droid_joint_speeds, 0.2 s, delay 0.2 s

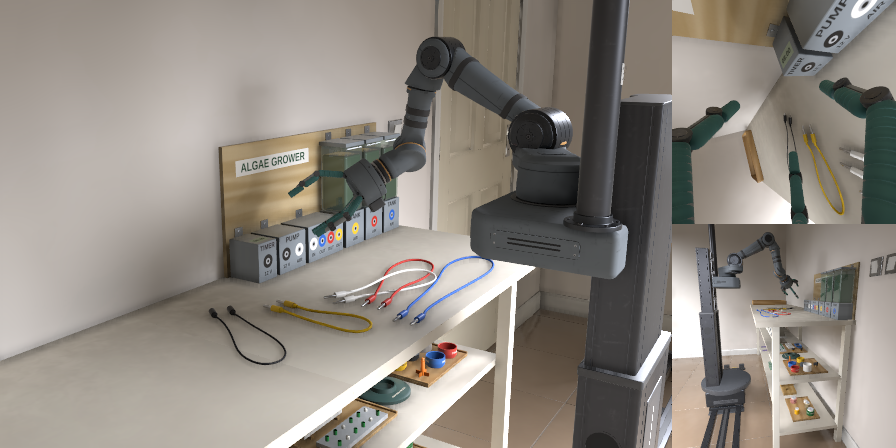R joints 61 -56 51 118 -42 -61 -108, 632 19 1022, 58 63 -52, 28 -75 -60, 128. Torso joints 864. Base. Camera -346 1316 1414, 55 -80 -24, -82 -57 -1

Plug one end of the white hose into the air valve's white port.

[0.54, -0.15, 0.27, -0.13, -0.68, -0.18, -0.42, 0.00, 0.008, 0.000, 0.000, 0.00]
